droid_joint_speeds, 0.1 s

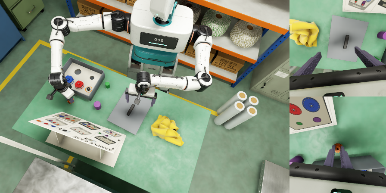R joints 92 74 -102 89 -89 80 -135, 446 -477 22, 0 0 -100, -50 -87 0, 19. L joints 91 3 -78 81 90 -102 79, 439 -45 146, 0 0 -100, 0 -100 0, 128. Torso joints 307. Base. Camera 876 -39 1171, -42 1 -91, -14 99 8

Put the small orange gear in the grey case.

[0.06, 0.02, 0.04, 0.02, 0.01, 0.10, 0.00, 1.00, 0.00, 0.00, 0.00, 0.01, 0.00, 0.00, 0.00, 0.00, 0.000, 0.000, 0.000, 0.00]
